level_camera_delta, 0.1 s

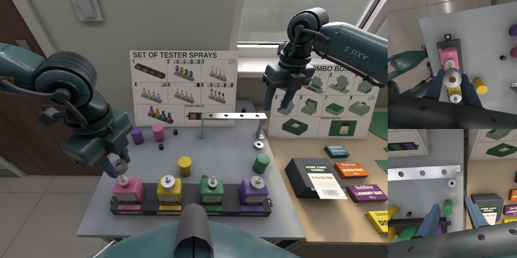R 246 306 414, 1 100 -1, 99 0 17, 49. L -168 323 214, 1 100 1, 38 -1 92, 32. Base. Head 0 45. Camera 506, 0 70 71, 100 0 0

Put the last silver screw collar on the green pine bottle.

R500500500 L494508496499497501469 B500500500
